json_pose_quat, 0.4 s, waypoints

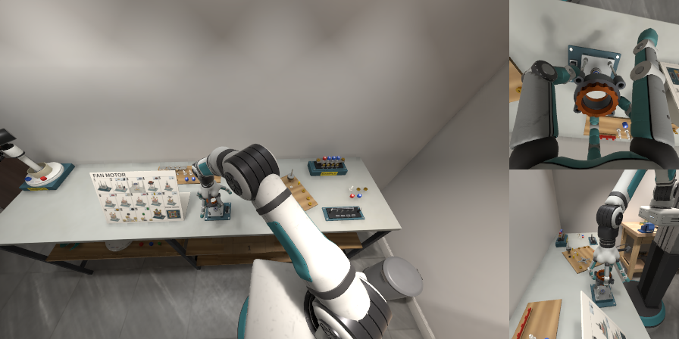R 476 468 992, 0 0 -100, 59 81 0, 81, tips 0 -48 146, 95 -31 143, 29 40 147, -29 40 147, -89 -29 145. Base. Camera 20 200 1808, 64 7 -76, 12 -99 0
{"arm": {"position": [0.476, 0.468, 0.992], "rotation": [0.000, 0.310, 0.951, -0.001], "gripper": 0.081, "thumb": [0.000, -0.048, 0.146], "index": [0.095, -0.031, 0.143], "middle": [0.029, 0.040, 0.147], "ring": [-0.029, 0.040, 0.147], "little": [-0.089, -0.029, 0.145]}, "base": [0.000, 0.000, 0.000]}

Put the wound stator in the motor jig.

{"arm": {"position": [0.476, 0.468, 0.982], "rotation": [0.002, 0.320, 0.947, 0.003], "gripper": 0.067, "thumb": [0.000, -0.024, 0.139], "index": [0.100, -0.033, 0.140], "middle": [0.016, 0.022, 0.141], "ring": [-0.016, 0.022, 0.141], "little": [-0.089, -0.029, 0.146]}}
